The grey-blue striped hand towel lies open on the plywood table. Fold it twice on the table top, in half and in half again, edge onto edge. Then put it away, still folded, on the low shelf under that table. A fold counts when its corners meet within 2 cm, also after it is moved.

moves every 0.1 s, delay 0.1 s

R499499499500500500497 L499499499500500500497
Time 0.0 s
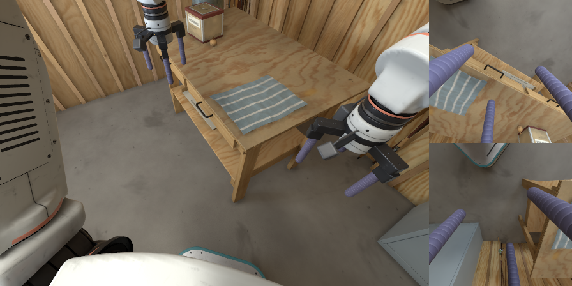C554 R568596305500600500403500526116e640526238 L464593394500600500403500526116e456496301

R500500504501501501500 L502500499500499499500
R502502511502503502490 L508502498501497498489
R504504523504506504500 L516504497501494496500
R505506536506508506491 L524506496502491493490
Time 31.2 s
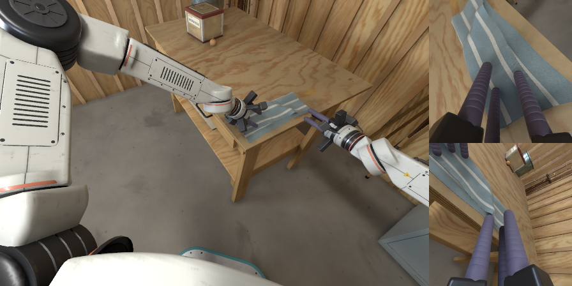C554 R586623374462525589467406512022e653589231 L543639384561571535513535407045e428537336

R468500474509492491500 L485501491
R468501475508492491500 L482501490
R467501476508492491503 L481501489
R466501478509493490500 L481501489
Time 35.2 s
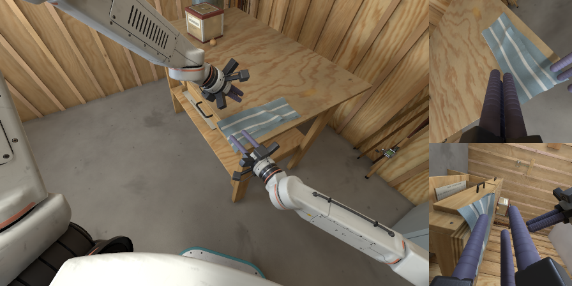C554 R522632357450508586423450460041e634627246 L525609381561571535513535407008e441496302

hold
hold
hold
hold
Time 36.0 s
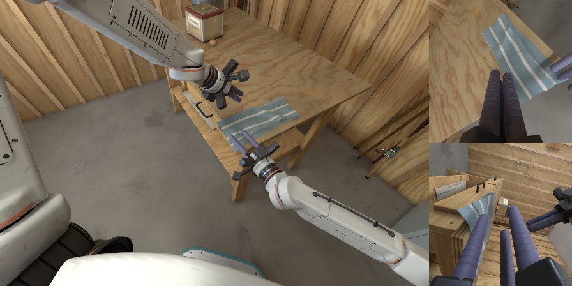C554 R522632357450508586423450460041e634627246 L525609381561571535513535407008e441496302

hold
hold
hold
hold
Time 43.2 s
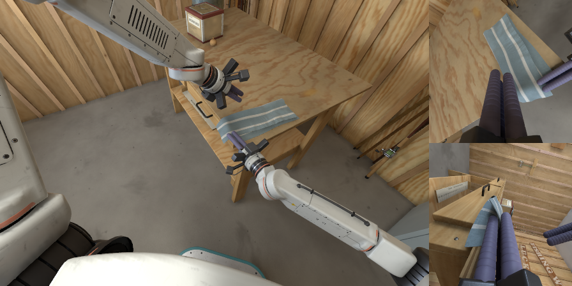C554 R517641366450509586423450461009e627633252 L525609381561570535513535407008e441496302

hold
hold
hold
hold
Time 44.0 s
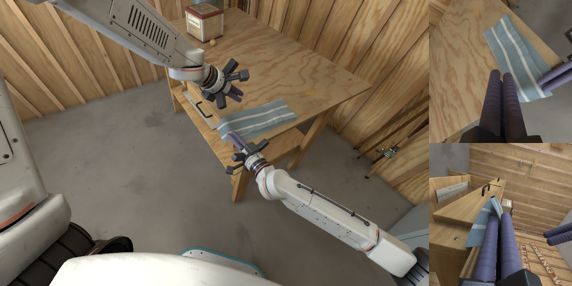C554 R517641366450509586423450461009e627633252 L525609381561570535513535407008e441496302

hold
hold
hold
hold
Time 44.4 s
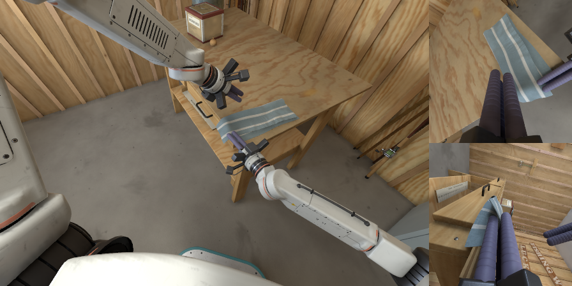C554 R517641366450509586423450461009e627633252 L525609381561570535513535407008e441496302

hold
hold
hold
hold
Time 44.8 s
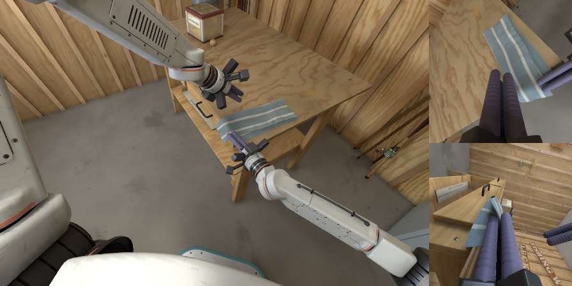C554 R517641366450509586423450461009e627633252 L525609381561570535513535407008e441496302

hold
hold
hold
hold
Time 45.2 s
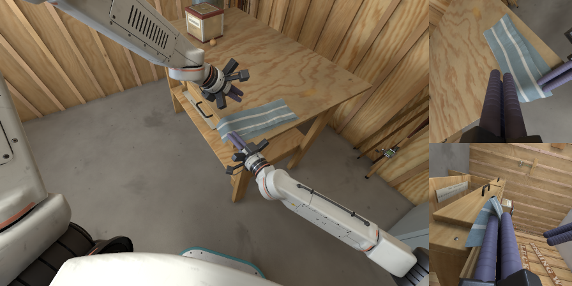C554 R517641366450509586423450461009e627633252 L525609381561570535513535407008e441496302

hold
hold
hold
hold
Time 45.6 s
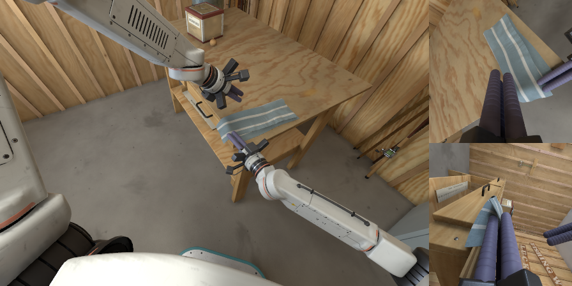C554 R517641366450509586423450461009e627633252 L525609381561570535513535407008e441496302

hold
hold
hold
hold
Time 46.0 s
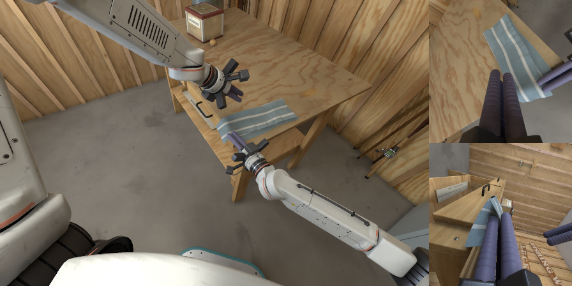C554 R517641366450509586423450461009e627633252 L525609381561570535513535407008e441496302

hold
hold
hold
hold
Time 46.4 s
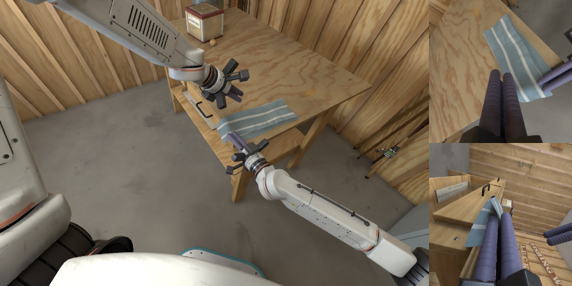C554 R517641366450509586423450461009e627633252 L525609381561570535513535407008e441496302

hold
hold
hold
hold
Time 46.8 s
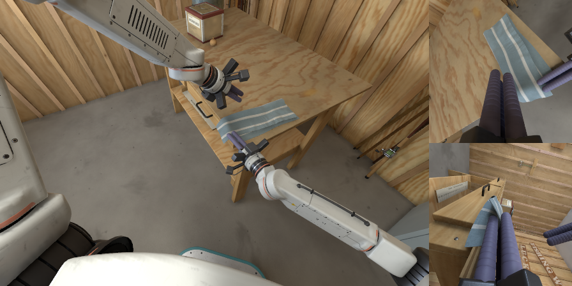C554 R517641366450509586423450461009e627633252 L525609381561570535513535407008e441496302

hold
hold
hold
hold
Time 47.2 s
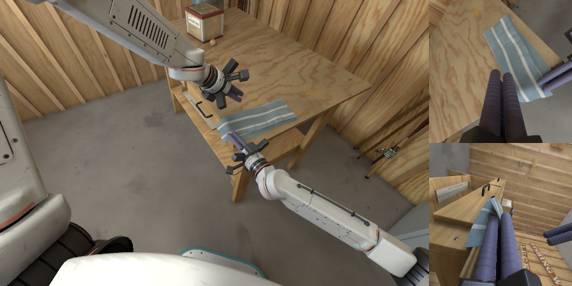C554 R517641366450509586423450461009e627633252 L525609381561570535513535407008e441496302

hold
R499499499500500500491
hold
hold
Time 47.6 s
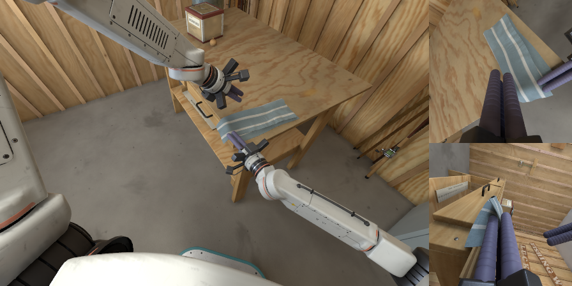C554 R517641366450509586423450461009e627633252 L525609381561570535513535407008e441496302

hold
hold
R500499499
hold
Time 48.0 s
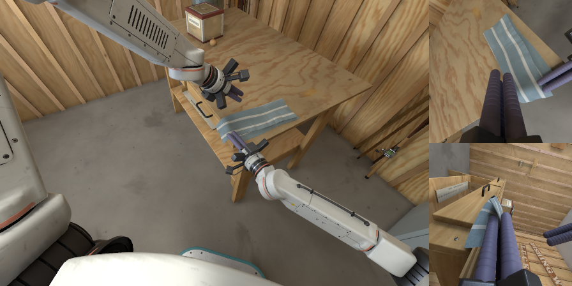C554 R517641366450509586423450461009e627633252 L525609381561570535513535407008e441496302

hold
hold
hold
hold
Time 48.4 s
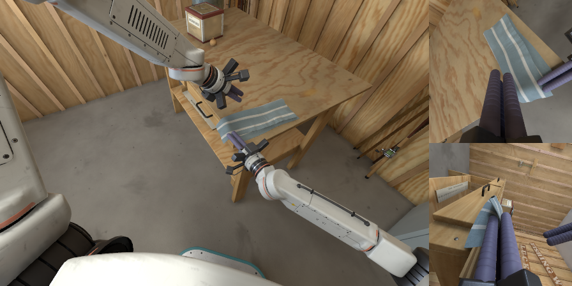C554 R517641366450509586423450461009e627633252 L525609381561570535513535407008e441496302

hold
hold
hold
hold
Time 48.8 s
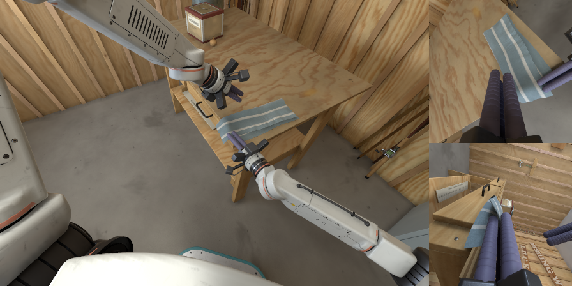C554 R517641366450509586423450461009e627633252 L525609381561570535513535407008e441496302

hold
hold
hold
hold
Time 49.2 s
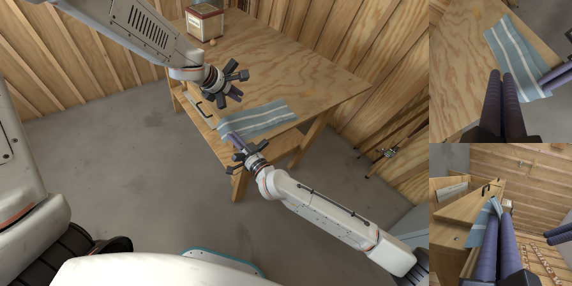C554 R517641366450509586423450461009e627633252 L525609381561570535513535407008e441496302

hold
hold
hold
hold
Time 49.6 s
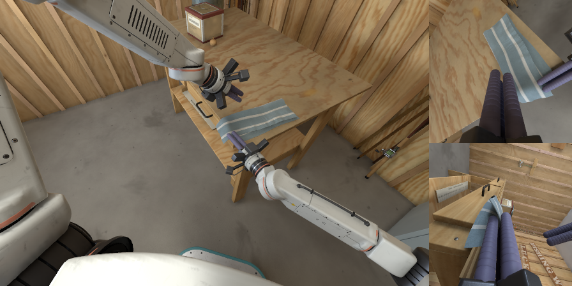C554 R517641366450509586423450461009e627633252 L525609381561570535513535407008e441496302

hold
hold
hold
hold
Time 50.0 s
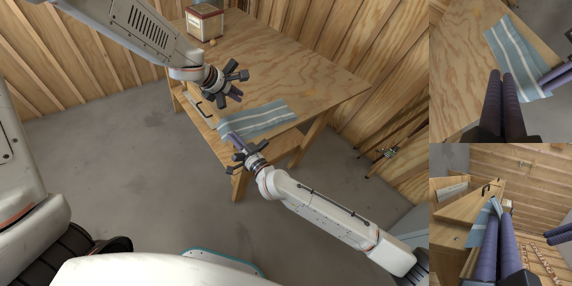C554 R517641366450509586423450461008e627633252 L525609381561570535513535407008e441496302

hold
hold
hold
hold
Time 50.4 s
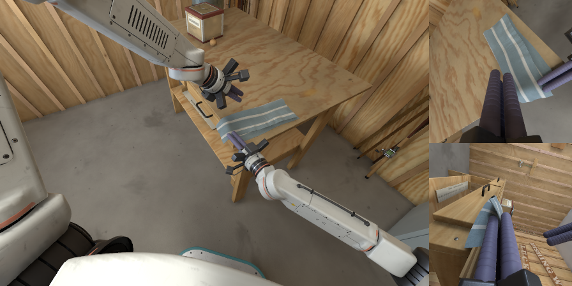C554 R517641366450509586423450461008e627633252 L525609381561570535513535407008e441496302

hold
hold
hold
hold
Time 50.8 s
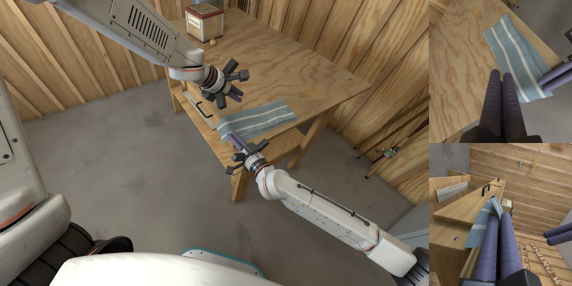C554 R517641366450509586423450461008e627633252 L525609381561570535513535407008e441496302

hold
hold
hold
hold
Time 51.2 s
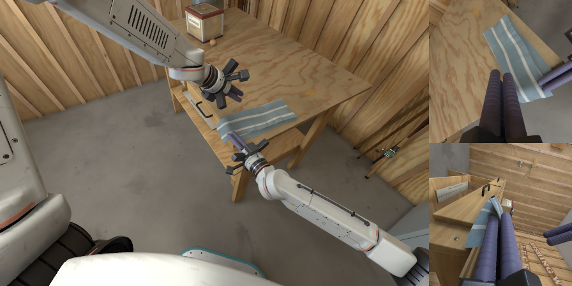C554 R517641366450509586423450461008e627633252 L525609381561570535513535407008e441496302

hold
hold
hold
hold
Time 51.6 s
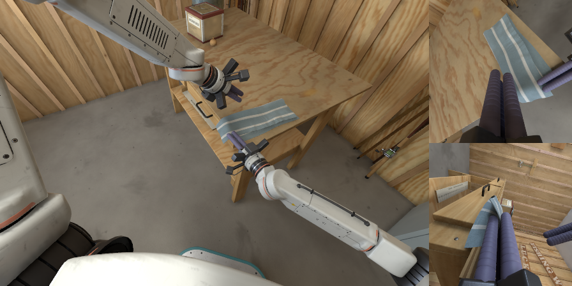C554 R517641366450509586423450461008e627633252 L525609381561570535513535407008e441496302

hold
hold
hold
hold
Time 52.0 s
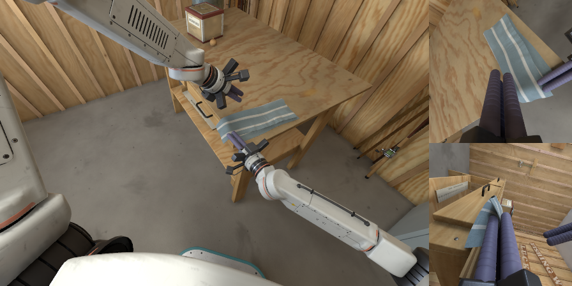C554 R517641366450509586423450461008e627633252 L525609381561570535513535407008e441496302

hold
hold
hold
R500498499
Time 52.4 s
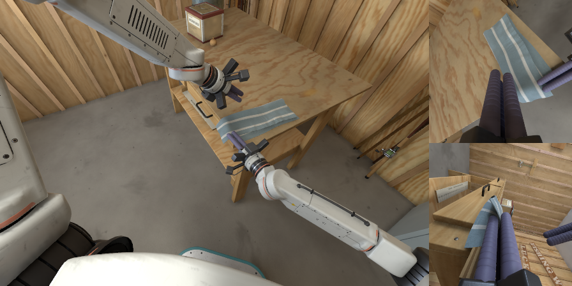C554 R517641366450509586423450461008e627633252 L525609381561570535513535407008e441496302

R500496498
R500494498
R500491497
R500489497
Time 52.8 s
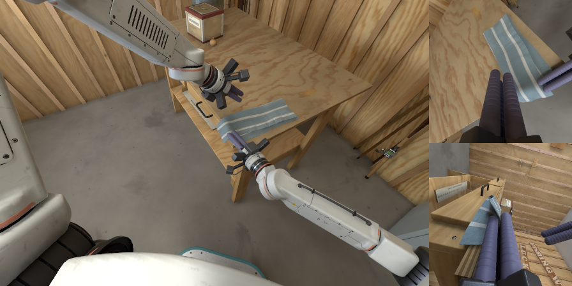C554 R517640366450509586423450461008e627633252 L525609381561570535513535407008e441496302

R500490497
R500493498
R500496499
R500498499
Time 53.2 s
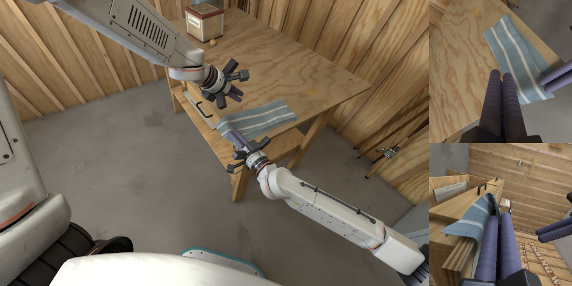C554 R518636365450509586423450461008e629630253 L525609381561570535513535407008e441496302

hold
hold
hold
hold
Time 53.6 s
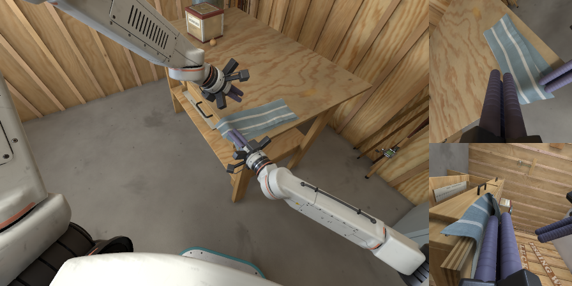C554 R518636365450509586423450461008e629630253 L525609381561570535513535407008e441496302

hold
hold
hold
hold
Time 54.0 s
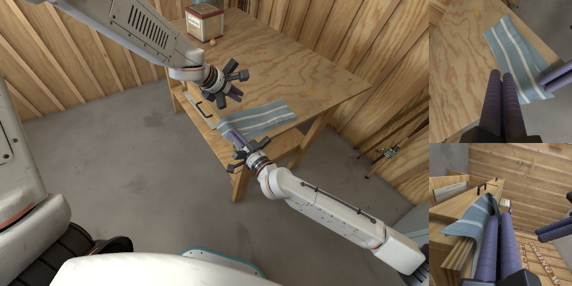C554 R518636365450509586423450461008e629630253 L525609381561570535513535407008e441496302

hold
hold
hold
hold
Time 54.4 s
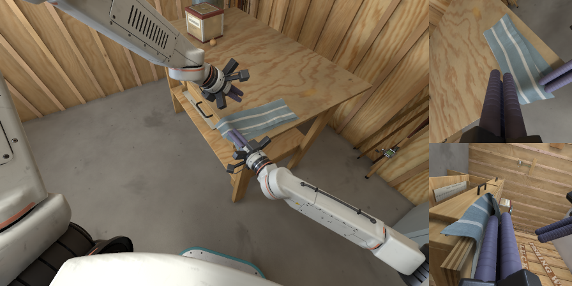C554 R518636365450509586423450461008e629630253 L525609381561570535513535407008e441496302

hold
hold
hold
hold
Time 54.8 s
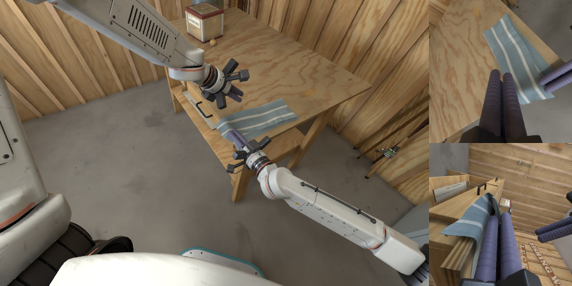C554 R518636365450509586423450461008e629630253 L525609381561570535513535407008e441496302

hold
hold
hold
hold
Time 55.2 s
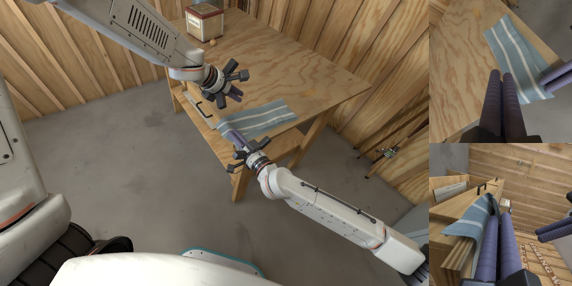C554 R518636365450509586423450461008e629630253 L525609381561570535513535407008e441496302

hold
hold
hold
R500499498
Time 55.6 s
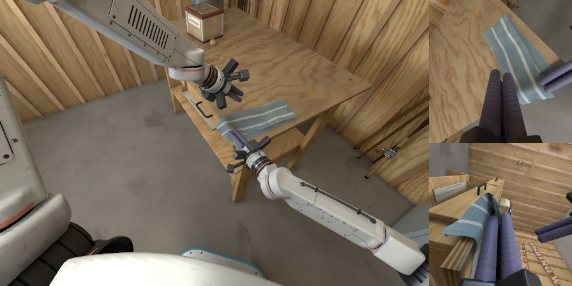C554 R518636365450509586423450461008e629630253 L525609381561570535513535407008e441496302

R501499496
R503499494
R504498492
R504498491
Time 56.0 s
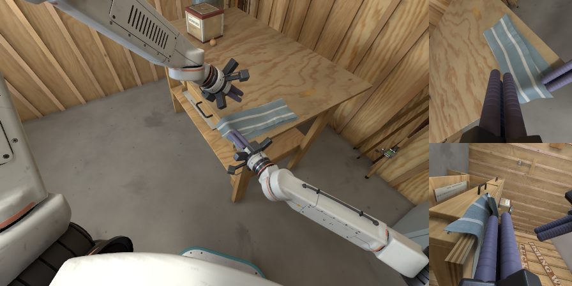C554 R519636363450509586423450461008e630630252 L525609381562570535513535407008e441496302

R504499490
R503501491e502503490
R503502492
R503503492
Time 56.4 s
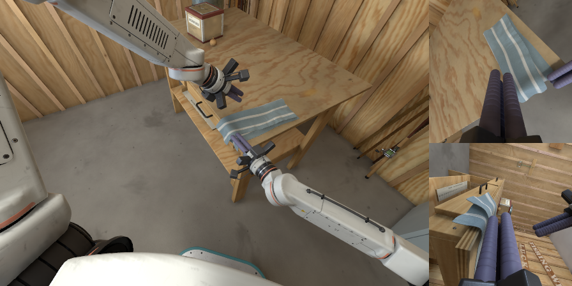C554 R520637360450509586423450461008e632629248 L525609381561571535513535407008e441496302

R503504492
R502504494
R500502496
R500500498
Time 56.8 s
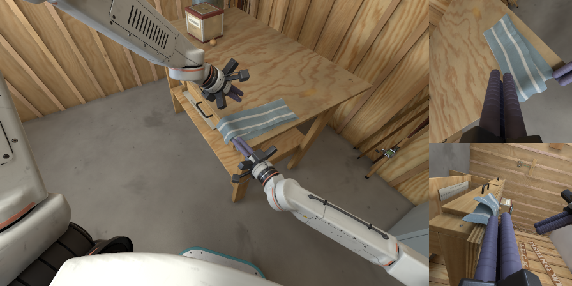C554 R522638357450509586423450461008e632630244 L525609381561570535513535407008e441496302

hold
hold
hold
hold
